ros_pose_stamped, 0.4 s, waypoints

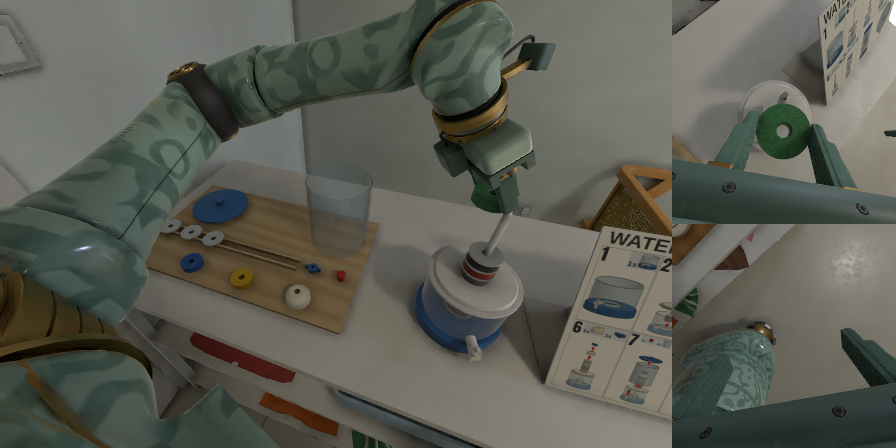R 297 -386 736, 0 0 -100, -13 -99 0, 110. L 523 56 1121, 42 -38 -83, -67 -74 0, 50. Base. Head 36 42. Camera 151 49 1337, 60 44 -67, 59 -81 0
right_pose: {position: {x: 0.2966, y: -0.3861, z: 0.7362}, orientation: {x: 0.998, y: -0.067, z: -0.002, w: 0.002}}
right_gripper: {position: 0.1100}
left_pose: {position: {x: 0.5230, y: 0.0558, z: 1.1205}, orientation: {x: 0.891, y: -0.346, z: 0.275, w: 0.106}}
left_gripper: {position: 0.0499}
base: {forward: 0.0000, left: 0.0000, turn_left: 0.000}
head: {pan: 0.632, tilt: 0.738}

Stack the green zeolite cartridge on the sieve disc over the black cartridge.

right_pose: {position: {x: 0.2965, y: -0.3859, z: 0.7363}, orientation: {x: 0.998, y: -0.068, z: -0.002, w: 0.002}}
left_pose: {position: {x: 0.5555, y: 0.0296, z: 1.1195}, orientation: {x: 0.891, y: -0.345, z: 0.277, w: 0.105}}
left_gripper: {position: 0.0399}
head: {pan: 0.630, tilt: 0.739}
